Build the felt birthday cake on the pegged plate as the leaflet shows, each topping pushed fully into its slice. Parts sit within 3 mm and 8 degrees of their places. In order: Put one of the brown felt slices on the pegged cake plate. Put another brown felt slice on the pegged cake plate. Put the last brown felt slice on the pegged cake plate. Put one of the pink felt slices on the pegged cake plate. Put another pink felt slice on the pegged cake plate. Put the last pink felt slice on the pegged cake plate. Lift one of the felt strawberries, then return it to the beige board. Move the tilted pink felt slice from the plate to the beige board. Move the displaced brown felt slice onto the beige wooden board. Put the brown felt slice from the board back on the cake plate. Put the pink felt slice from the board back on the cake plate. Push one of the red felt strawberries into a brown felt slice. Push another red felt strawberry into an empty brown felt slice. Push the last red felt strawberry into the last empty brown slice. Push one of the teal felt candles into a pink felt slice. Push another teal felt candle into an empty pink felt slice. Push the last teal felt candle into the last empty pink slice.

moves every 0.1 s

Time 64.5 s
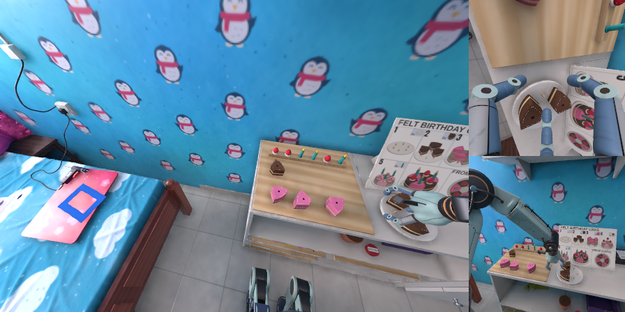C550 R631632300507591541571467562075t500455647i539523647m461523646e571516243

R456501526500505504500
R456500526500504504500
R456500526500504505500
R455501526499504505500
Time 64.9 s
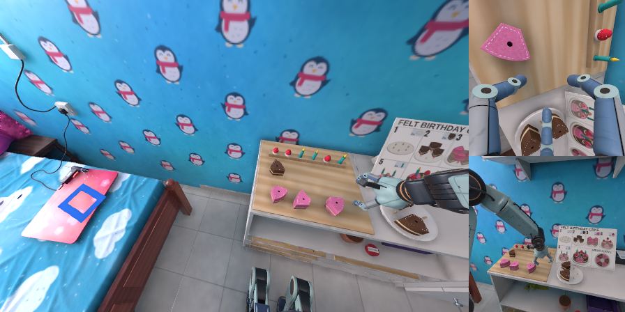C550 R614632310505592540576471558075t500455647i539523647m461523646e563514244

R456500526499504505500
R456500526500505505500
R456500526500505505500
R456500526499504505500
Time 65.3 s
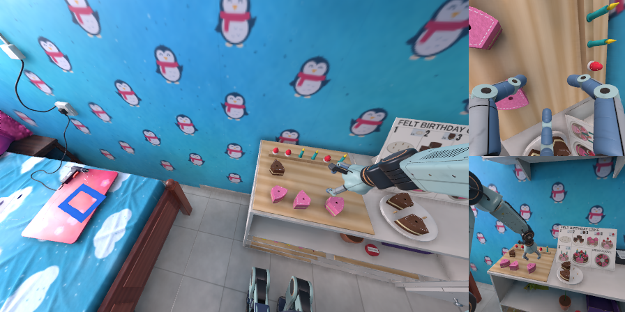C550 R592632323502592538582477552075t500455647i539523647m461523646e558514245

R456500526499504504500
R456501526500505504500
R455500526500505505500
R456500526499505505500
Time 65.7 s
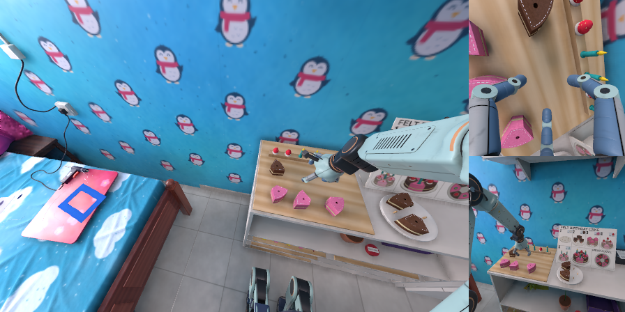C550 R573633335499593537587483546075t500455647i539523647m461523646e555515249

R457500526499505505500
R456501526499505505500
R456500525499504504500
R458500524499504504500
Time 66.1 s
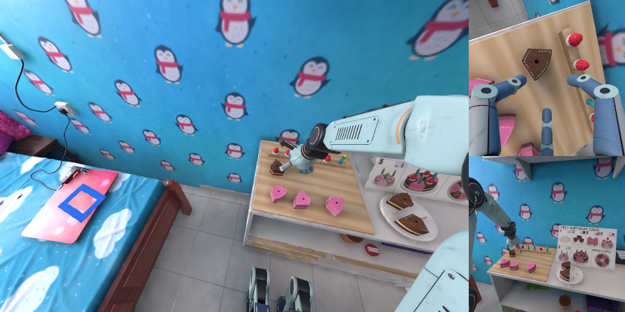C550 R556633345497594535590488541075t500455647i539523647m461523646e551518256

R467500519500504504500
R478501513
R490500506
R497500502500500501500
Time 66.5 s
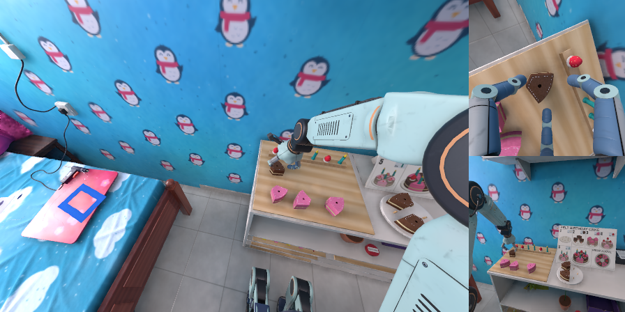C550 R546633351495594535592491538075t500455647i539523647m461523646e549521260

hold
hold
hold
R501508499
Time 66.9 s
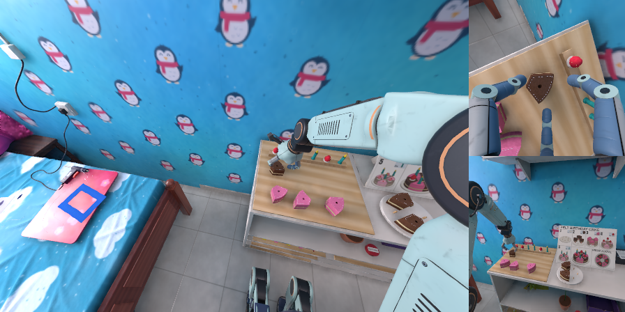C550 R546633351494593535592491538075t500455647i539523647m461523646e549521260

R501516499501501500500
R500521500
R500523500t500501500i499499500m501500500
R500519500t500504500i495497500m505497500
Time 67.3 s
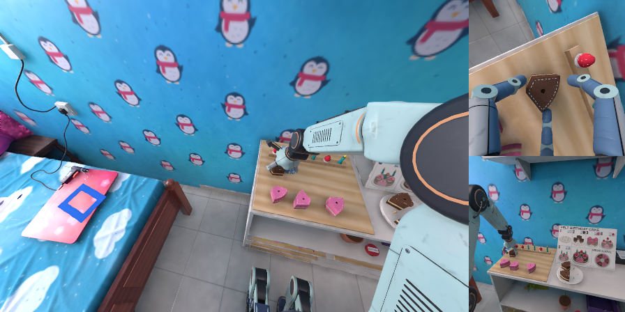C550 R546642351495593536592491537074t500455647i539523647m461523646e549523265

R500513500i497498500m503498500
R500509500t500504500i496498500m504498500
R500508500t500501500i499500500m501500500
R500505500
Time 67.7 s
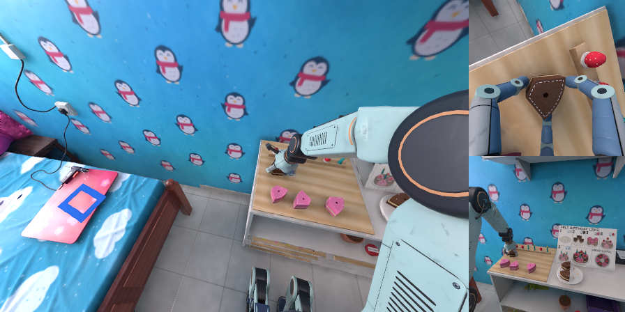C550 R546647351495593536593491537066t500459647i535521647m465521646e549525267

Ri501500500m499500500
hold
Rt500505500i496497500m504497500
Rm504498500
R500500500t500505500i495497500m504498500
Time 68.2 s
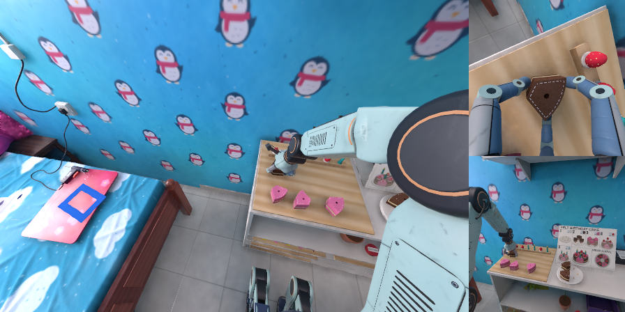C550 R546647351495593536592491537060t500463647i533519647m467519647e549526268

Rt500501500i499500500m500500501
Rt500504499i495497499m504497499
hold
Rt500504499m505497499
Rt500504499
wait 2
R502488499
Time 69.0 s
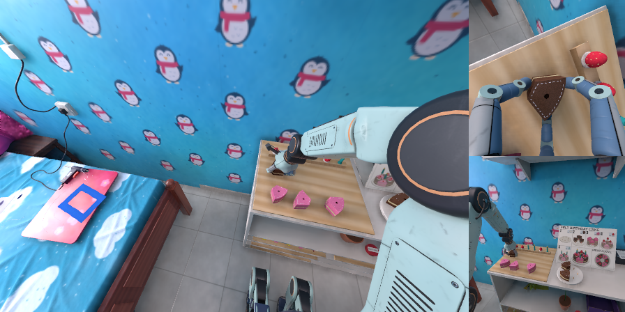C550 R546646351495593536592491537058t500464646i532518647m468518646e549526268

R505475497
R514465491500502500500
R523460485499504500500
R528459482499504500500
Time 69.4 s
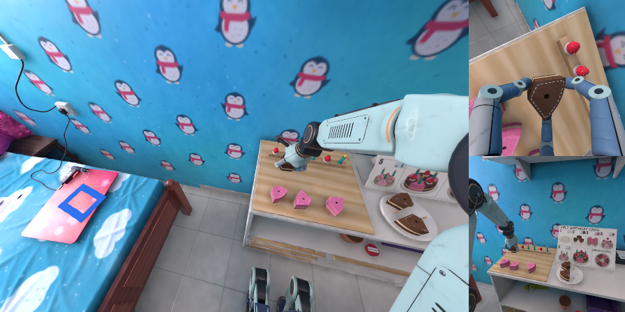C550 R553630346496593536594491534057t500464646i531518647m468518646e551519257

R529458482499504500500
R528458482499505500500
R528458482499505500500
R529459482499504500500
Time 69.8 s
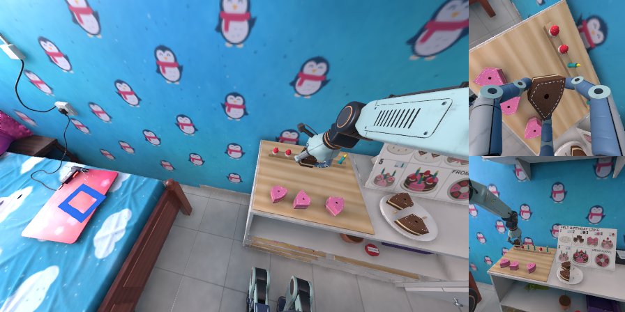C550 R566612338498593535596492527056t500464646i531518647m469518646e551512242

R531460481499505500500
R535466480499506499500
R540473479499506499500
R544485478500506500500
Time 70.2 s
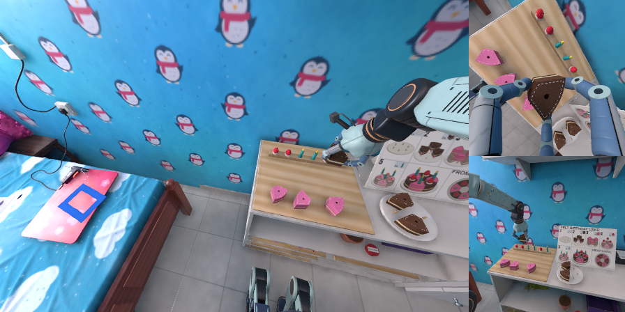C550 R582598329501594535598492519056t500464646i531518647m469518646e550509232

R548493477500507500500
R549498477499508499500
R549500477499508499500
R549501476499507499500
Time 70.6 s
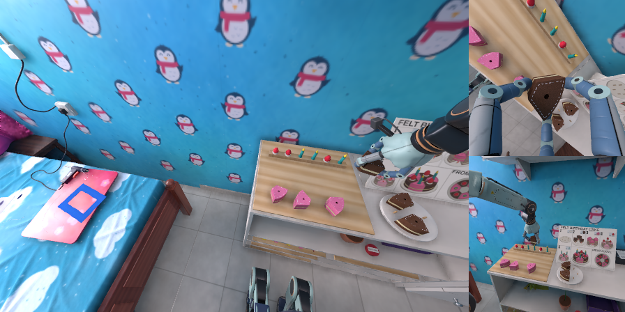C550 R603597318504594534599492508055t500465646i531518647m469518646e550509231

R549501477499507499500t500503500i496497499m503498499
R549504478500508499500
R549508479500507499500
R548514481500507499500
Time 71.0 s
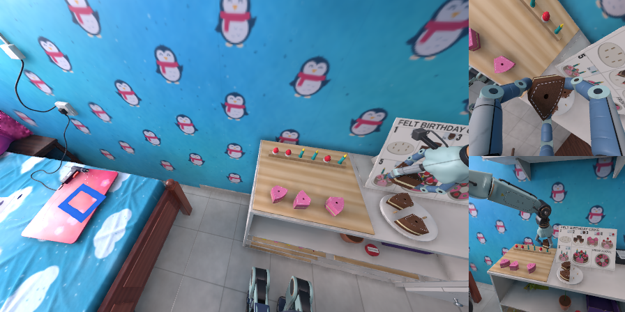C550 R625599308508594534600492498054t500465647i530517646m470517646e555510235

R546521484500507499500
R543528486500506499500
R542532488500506499500
R541534489500506500500
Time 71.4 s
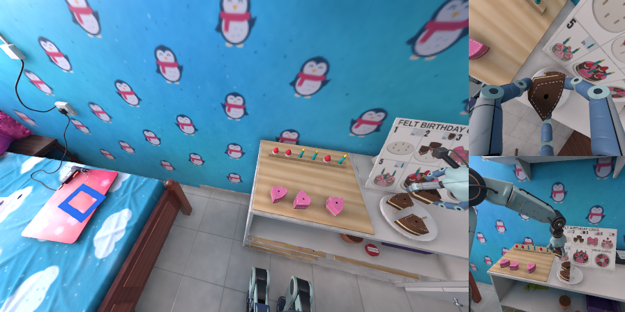C550 R644612302511594533599492488054t500465647i530517646m470517646e567514241

R540534490500506499500
R540534490500506499500
R540534490500506499500
R540534490500506499500
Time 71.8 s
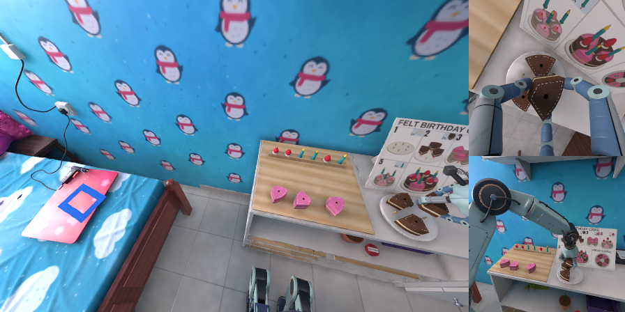C550 R661627297514594532598492480053t500465647i530517646m470517646e582522246

R538532490501505499500
R530526492501504499500
R521518495500503499500
R510509498
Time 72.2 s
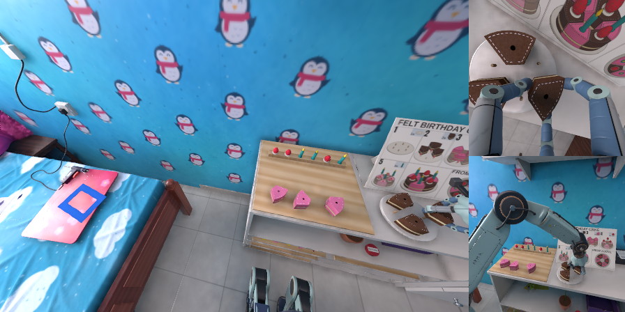C550 R673637294516593532596492475053t500465647i530517646m470517646e594530249

hold
hold
R500499500
hold
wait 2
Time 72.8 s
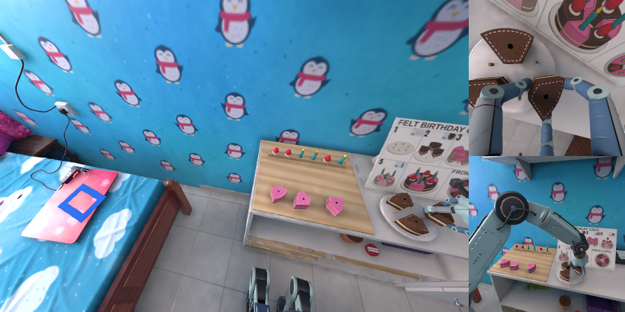C550 R673637294517593532596491475053t500465647i530517646m470517646e594530249

R500504500
R500507501500499500500
R500508501
R500508500
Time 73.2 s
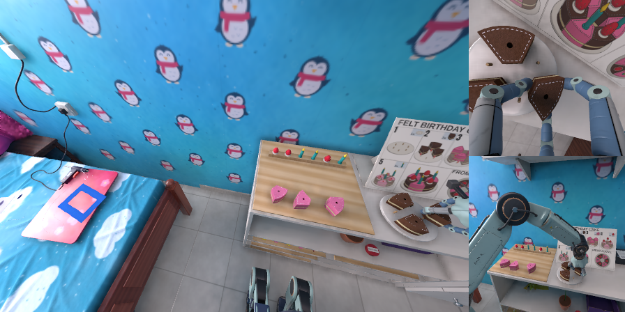C550 R673640294517593532597491476053t500465647i530517646m470517646e595531249

R500508500
R500507500
R500505500t500503499i499498500m502498500
hold
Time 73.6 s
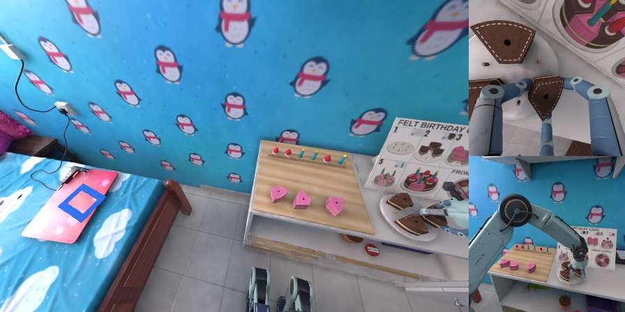C550 R673642294517593532597491476053t500465647i530517646m470517646e597533250

Rt500504499i497497499m503497499
hold
hold
R500505500
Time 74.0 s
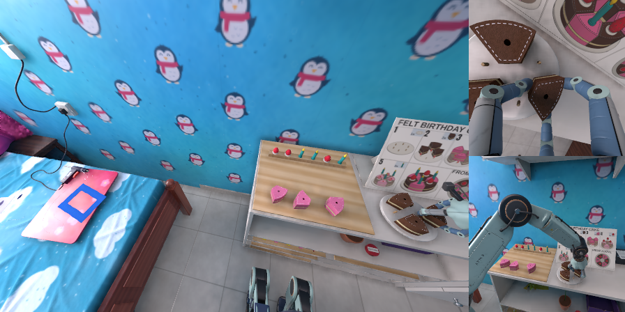C550 R673643294517593532597491476052t500466646i530516646m471516646e597533250

R500509500i498498500m501499500
R500507500t500501500i499499500
Rt500499500i501501500m499501500
Rt500496500i503502500m497502500
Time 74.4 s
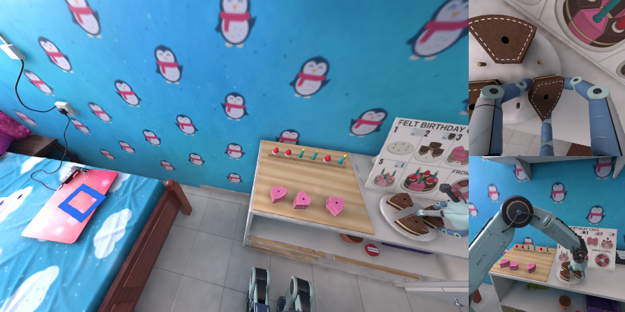C550 R673645294517593532597491475052t500466647i530516646m471516646e598534250

Rt500494500i505503500m495503500
Rt500493500i506503500m494504500
hold
Rt500498500i503502500
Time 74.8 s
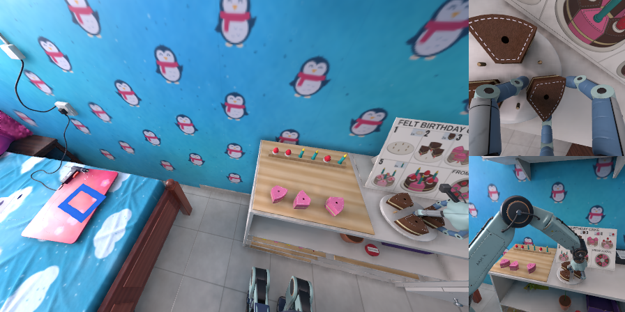C550 R673645294517593532597491475065t500459647i535520646m466520646e598534250

Ri501501500m499501501
hold
hold
R500488500
R498475500t500496500i503502500m497502500
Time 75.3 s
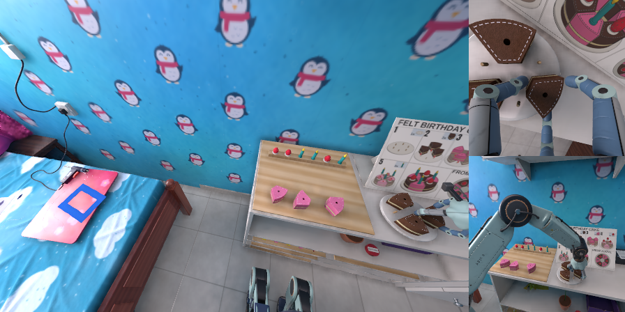C550 R673641294517593532597491476068t500458646i536521646m464521647e597533250

R491466501500499499500
R481464503499497499500t500497500
R466477505498494498500
R453493507498492497500m499500500
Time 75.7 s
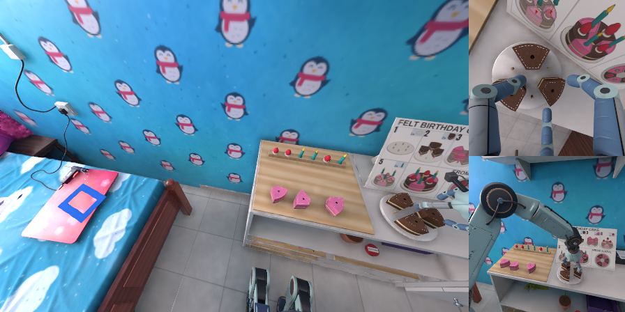C550 R665630295517593531597489480075t500454646i539522646m461523647e586525247

R448500508498492496500
R447501508497492496500
R448502507497492496500
R447502507497491496500
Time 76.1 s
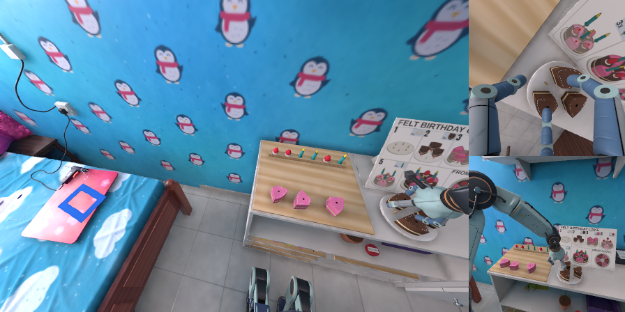C550 R639630299520593530598480495075t500454646i539522646m461523647e571517245

R447501507497491497500
R448501508497492497500
R447501508497492497500
R447501508497492497500
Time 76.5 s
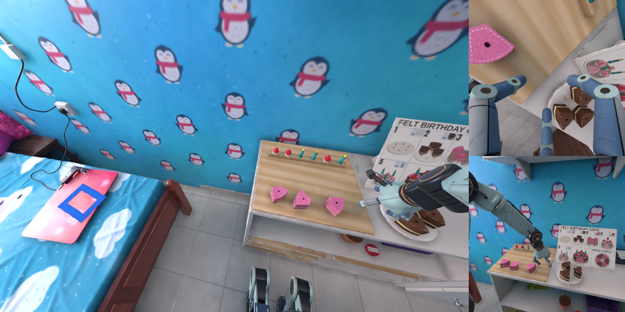C550 R616631303522593528596475508075t500454646i539522646m461523647e559513241

R447501508497492497500
R448502508497491497500
R448502507497491497500
R447501507497492497500
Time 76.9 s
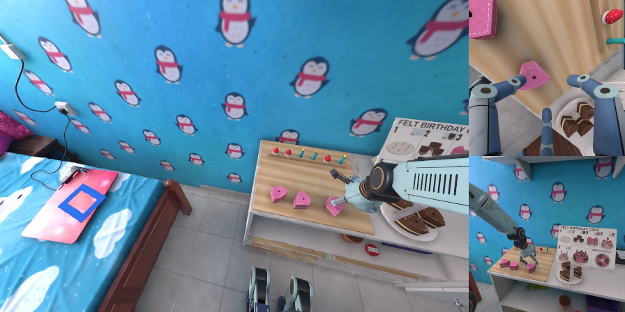C550 R593631306524593527593470522075t500454646i539522646m461523647e552510236

R446501508497492497500
R447501508496492497500
R448502508496492497500
R450502507497492497500
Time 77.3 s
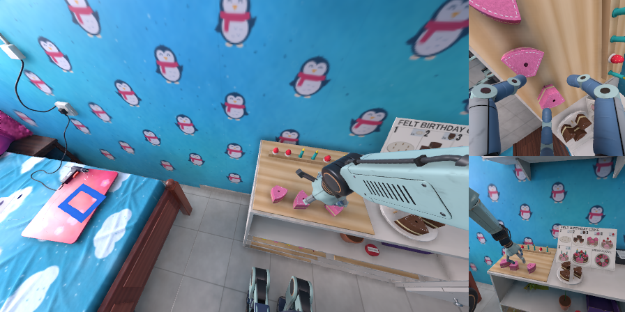C550 R570632310526593525587466535075t500454646i539522646m461523647e549510234

R460502506498494498500
R473501504498496499500
R487501502
R496501500
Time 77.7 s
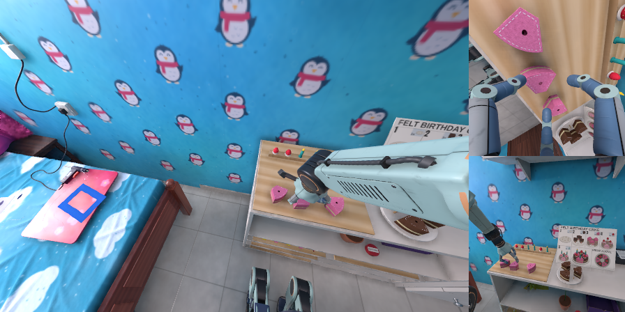C550 R560632311527593524585465540075t500454646i539522646m461523647e548510236

hold
R500500500
hold
hold
R500508501500499501500
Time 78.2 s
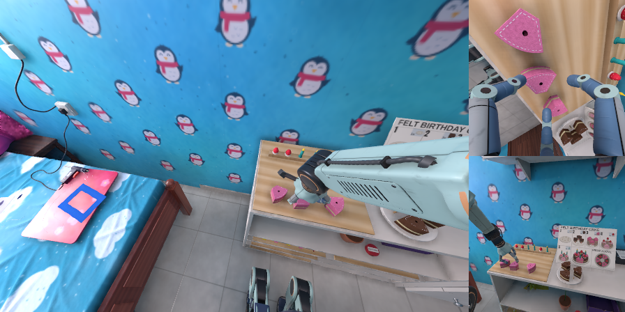C550 R560632311527593524585465540075t500454646i539522646m461523647e548510236

R500517501
R501522500
R500521500t500501500i499500500m501499500
R500517500t500504500i495497500m505497500
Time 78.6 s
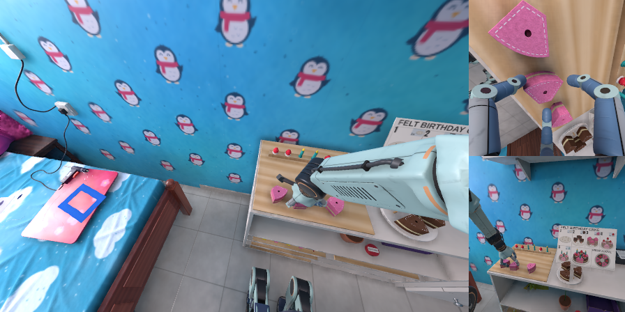C550 R560640312526594524585466541075t500454646i539522646m461523647e548512243

R500513500i497498500m503498500
R500510500t500503500i496498500m504498500
R500508500i500500501m500500499
R500504500i501500500m500501500
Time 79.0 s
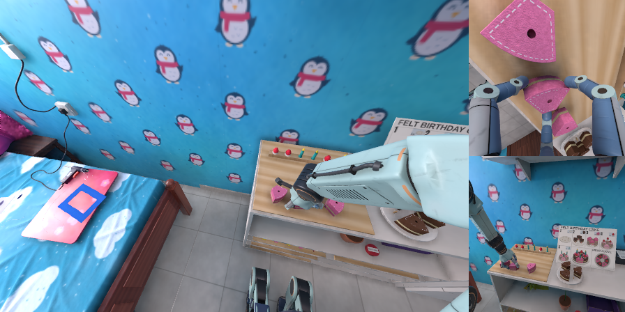C550 R560645312526594524585466541067t500458647i535520646m465520647e548514248

Rm499501500
hold
Rt500505500i495498500m504497500
Ri496498500
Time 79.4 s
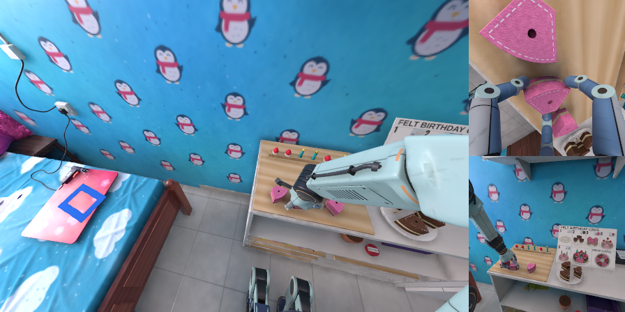C550 R560645312526594525585466541066t500459647i536520647m465521647e548514248

Rt500505500i496498500m504497500
Rt500501500i496498500m500499500
Ri496498500
Rt500503499i497498499m504498499
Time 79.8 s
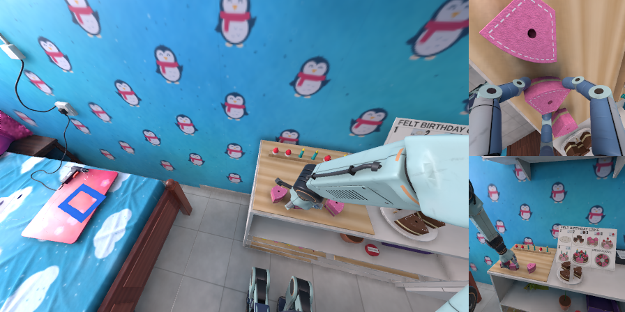C550 R560645312526594525585466541060t500462647i531518647m466519647e548514248

Rt500504499m506497499
R500501500t500504499i498498499
Ri497499499
hold
hold
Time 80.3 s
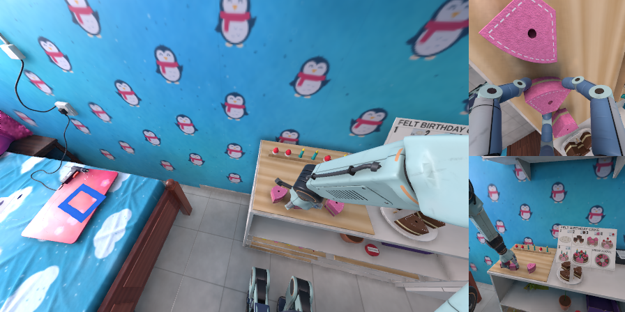C550 R560646312526593525585466541057t500464646i531518646m468519647e548514248

R503488500
R508477499500499500500
R522471497500497500500
R537470495499496500500
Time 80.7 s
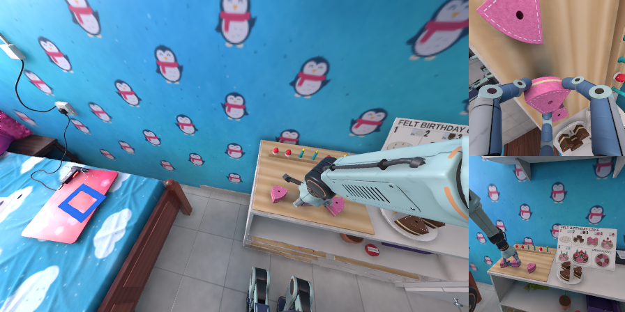C550 R567636311525594525584466543056t500464646i531518646m469518647e549511240

R545472494499495500500
R548475494500494500500
R550483494500494500500
R553489494500494499500
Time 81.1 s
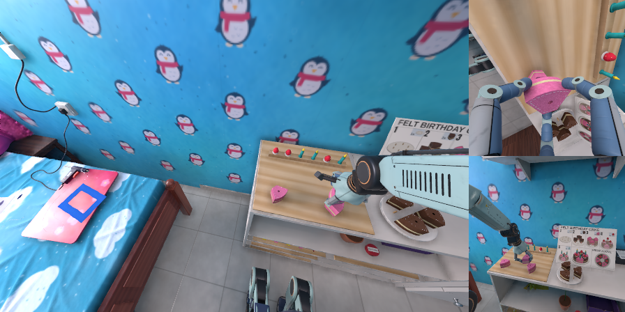C550 R585627308522594527581467549056t500464646i531518646m469518646e549509231

R553495494500494499500
R555498494499494499500i497498500
R555500493499493499500m502498499
R554501493500493499500
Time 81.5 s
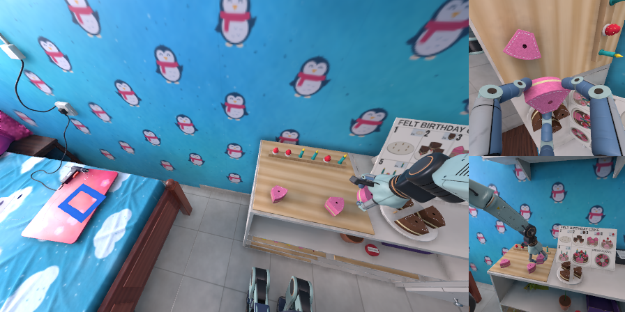C550 R612626305519594529575468557055t500464646i531518646m469518646e554511236

R554500493500494499500
R554500493500494499500
R553502494500494500500
R551504494500494500500
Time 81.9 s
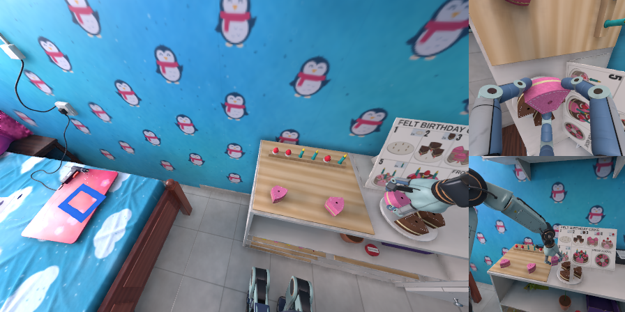C550 R635626302515594531570468564055t500464646i530517646m469517646e565515243

R540506495500495499500i499499500
R526506497500497499500
R512504498
Rt500503500i497498499m503498500
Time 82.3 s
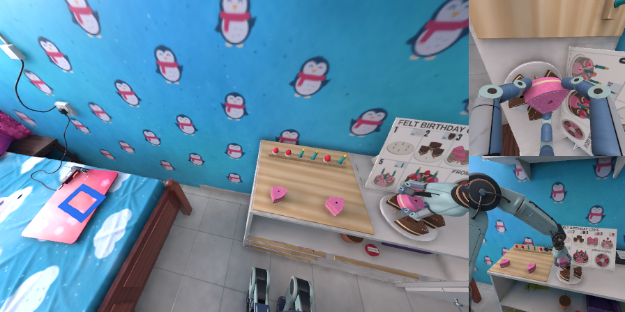C550 R645628300515594531567467566055t500464646i531517647m469517646e574518246

R500500500500500499500
Rt500503500
hold
hold
hold
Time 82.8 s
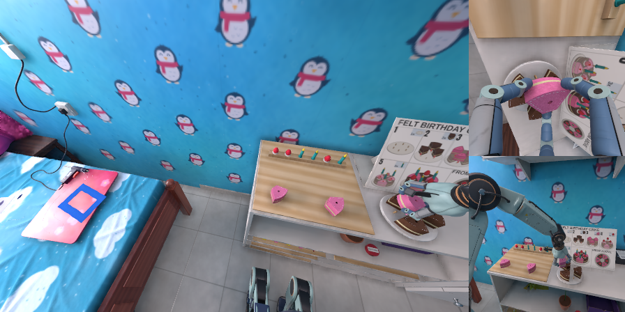C550 R645628300515594531567467567054t500465647i530517646m469517646e574518246

R500506500m503498499
R499512500
R500515500
R500514500
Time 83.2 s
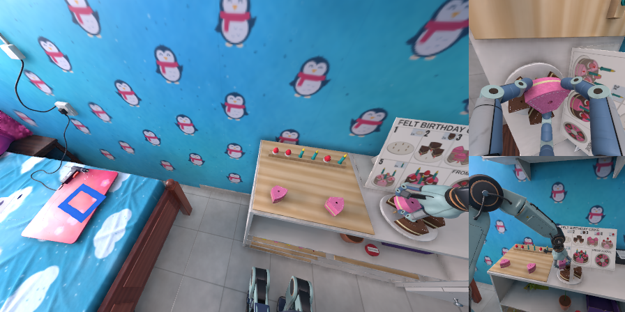C550 R645631300515594531567467566053t500465647i530517646m470517646e575520247

R502512499
R504510499
R504509499
R503508500
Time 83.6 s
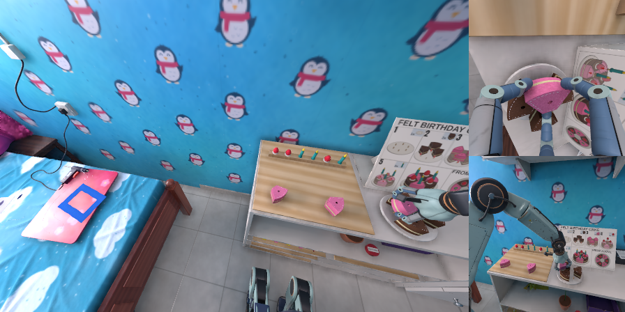C550 R646637300515594531567467566053t500465647i530517646m470517646e578521249

R501508500
R500508500t500503499
R500508500
R500507500
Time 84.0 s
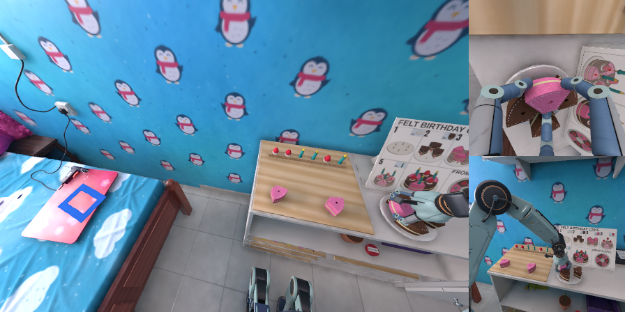C550 R646641300515594531567467566053t500466646i530517646m470517646e580523250

hold
R500502500
hold
hold
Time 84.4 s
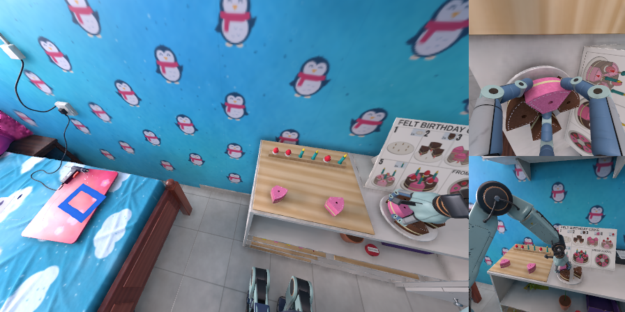C550 R646642300515594531567467566052t500466646i530516646m470517646e581523250

hold
R500505500
R500509500t500501500i498500500
R500507500i499500500m501499500
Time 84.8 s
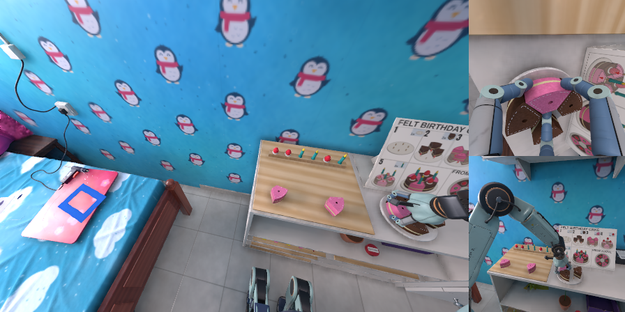C550 R646644300515594531567467567052t500466646i530517646m470517646e582524251

Rt500499500i501501500m499501500
R500501500t500496500i503502500m497502500
Rt500494500i505503500m495503500
Rt500493500i506503500m494503500
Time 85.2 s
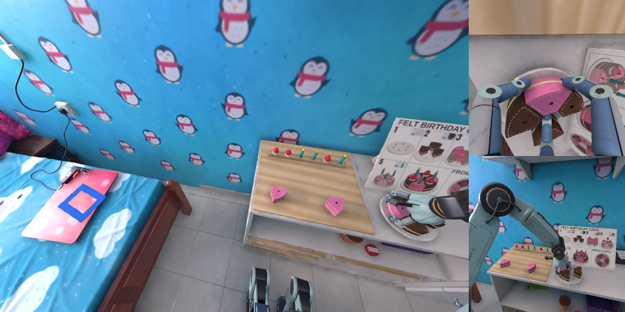C550 R646644300515594531567467567059t500462646i532518646m468519646e582524251

Ri504503500m496502500
hold
hold
Rt500498501
hold
